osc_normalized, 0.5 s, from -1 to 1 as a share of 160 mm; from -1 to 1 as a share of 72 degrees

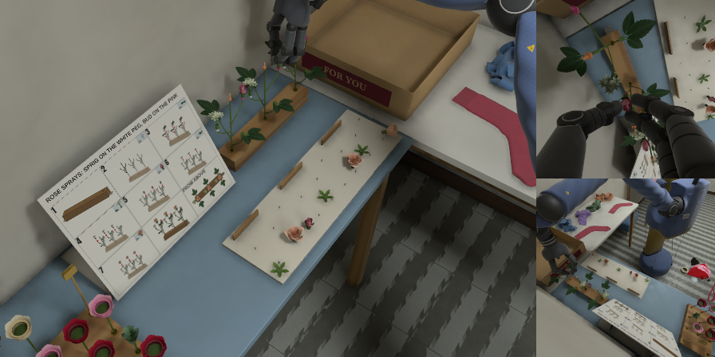R 306 -1125 238, 27 3 -96, -11 99 0, 7, tips 0 -16 176, 15 17 178, -15 9 177. Base. Camera 730 -60 1183, -22 -58 -78, -94 35 0

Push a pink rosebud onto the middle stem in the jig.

[-0.011, -0.069, -0.014, 0.023, -0.013, 0.000, 0.95, 0.000, 0.000, 0.000, 0.000, 0.000, 0.000, 0.000, 0.000, 0.000, 0.000, 0.000, 0.000]
